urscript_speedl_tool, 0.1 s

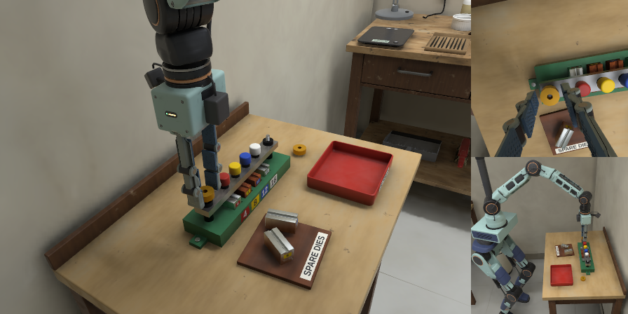R -76 365 464, 0 100 -1, 47 1 88, 40. Base. Camera 465, -4 56 83, 100 7 0

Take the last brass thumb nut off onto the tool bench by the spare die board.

speedl(in_tool([0.000, -0.001, -0.005, 0.00, 0.01, 0.25]), a=5)
rq_move(254)
set_base([0.000, 0.000, 0.00])
